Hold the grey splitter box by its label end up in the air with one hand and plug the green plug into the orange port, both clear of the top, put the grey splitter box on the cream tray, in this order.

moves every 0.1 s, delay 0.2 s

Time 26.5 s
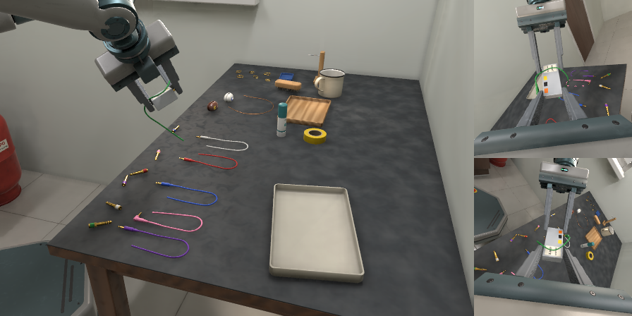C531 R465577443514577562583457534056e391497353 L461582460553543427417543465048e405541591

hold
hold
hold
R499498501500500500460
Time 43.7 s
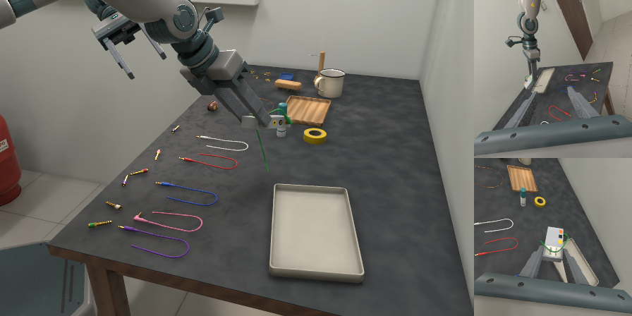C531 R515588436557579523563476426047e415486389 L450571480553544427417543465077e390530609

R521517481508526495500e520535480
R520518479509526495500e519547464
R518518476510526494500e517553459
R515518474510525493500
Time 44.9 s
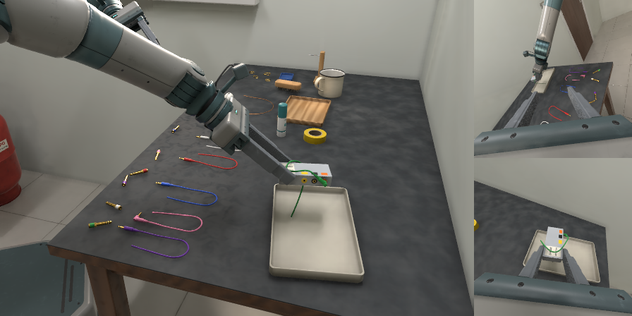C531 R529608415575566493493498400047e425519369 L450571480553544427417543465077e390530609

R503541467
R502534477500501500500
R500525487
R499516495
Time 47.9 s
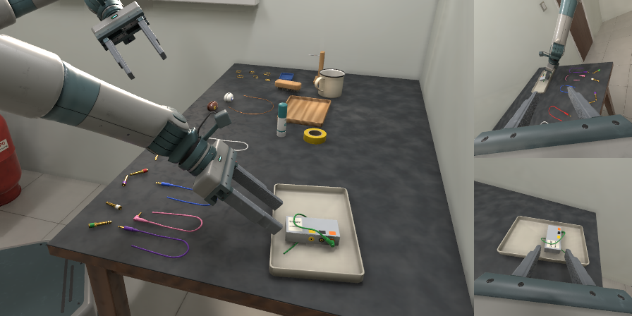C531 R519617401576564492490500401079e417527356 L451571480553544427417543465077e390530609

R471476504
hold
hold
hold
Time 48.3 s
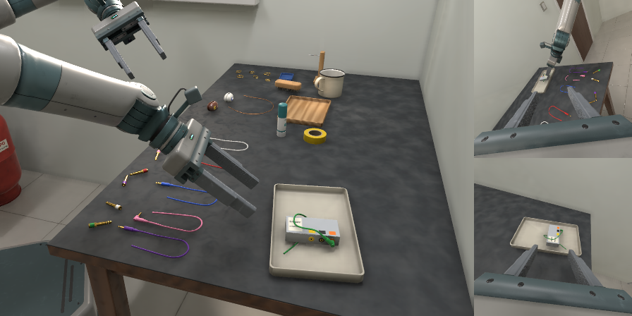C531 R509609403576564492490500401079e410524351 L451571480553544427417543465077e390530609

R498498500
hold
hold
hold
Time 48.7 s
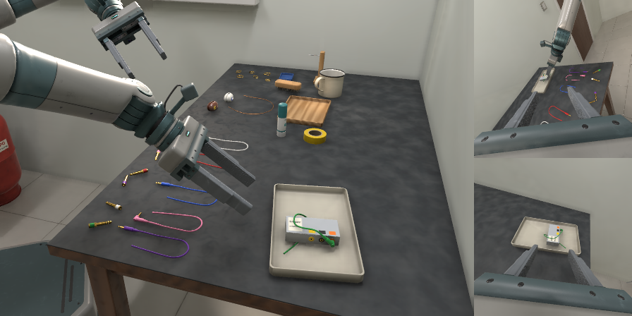C531 R508609402576564492490500401079e410523350 L451571480553544427417543465077e390530609

hold
hold
hold
hold
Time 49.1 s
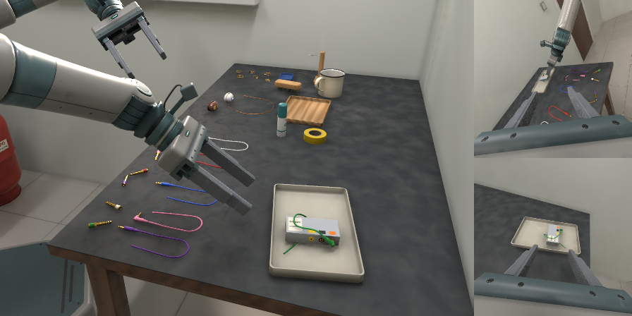C531 R508609402576564492490500401079e410523350 L451571480553544427417543465077e390530609

done
